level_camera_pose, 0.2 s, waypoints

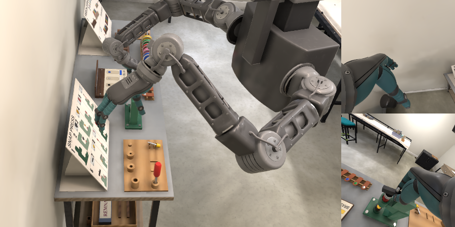R -35 1085 1478, 2 99 13, 100 -3 7, 1, tips 15 35 124, 16 57 125, 7 45 63, -10 43 56. L -49 677 754, 0 100 0, 90 0 43, 96, tips 15 12 123, 21 -106 124, 4 -106 125, -13 -107 122. Base. Camera 1319, 8 65 75, 99 -12 0
R491771620502599513600497507001t500500500i500500500m500500500r500500500 L488669439500600500590500543096t500500500i500500500m500500500r500500500 B500500500

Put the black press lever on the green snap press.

R491772619502600508600497507000t501512496i502488496r500499500 L488669438
